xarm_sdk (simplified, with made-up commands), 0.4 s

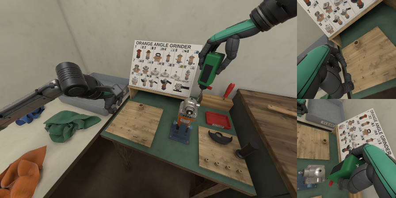R 485 -212 375, 1 1 -100, 77 64 1, 36, tips 15 22 124, 21 73 125, 4 73 125, -12 68 122, -27 69 109. L 462 136 203, 1 0 -100, -96 27 -1, 7, tips 18 -31 106, 18 -63 108, 6 -44 74, -10 -40 66, -21 -39 59. Base. Head 0 31. Camera 155 0 514, 77 0 -64, 0 -100 0
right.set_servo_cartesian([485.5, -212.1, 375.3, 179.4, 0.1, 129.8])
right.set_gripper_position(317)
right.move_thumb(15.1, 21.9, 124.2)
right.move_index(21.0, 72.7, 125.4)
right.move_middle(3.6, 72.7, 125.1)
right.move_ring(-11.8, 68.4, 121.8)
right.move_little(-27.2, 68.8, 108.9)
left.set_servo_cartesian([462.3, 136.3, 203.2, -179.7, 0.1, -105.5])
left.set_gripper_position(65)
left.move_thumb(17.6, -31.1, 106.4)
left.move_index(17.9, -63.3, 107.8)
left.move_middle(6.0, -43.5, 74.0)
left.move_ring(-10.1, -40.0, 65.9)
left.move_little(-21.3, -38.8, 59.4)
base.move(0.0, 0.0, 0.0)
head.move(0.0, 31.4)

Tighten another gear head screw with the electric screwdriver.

right.set_servo_cartesian([484.4, -211.7, 369.1, 179.3, 0.1, 129.8])
right.set_gripper_position(186)
right.move_thumb(16.3, 56.3, 112.1)
right.move_index(20.1, 52.0, 119.7)
right.move_middle(3.3, 60.6, 120.9)
right.move_ring(-11.9, 66.0, 121.4)
right.move_little(-27.1, 68.7, 108.9)
left.set_servo_cartesian([462.0, 136.3, 203.3, -179.7, 0.1, -105.5])
left.set_gripper_position(69)
left.move_index(17.9, -62.7, 107.7)
left.move_middle(6.0, -43.7, 74.2)
left.move_ring(-10.2, -40.0, 66.1)
left.move_little(-20.9, -39.1, 58.6)
base.move(0.0, -0.1, 0.0)
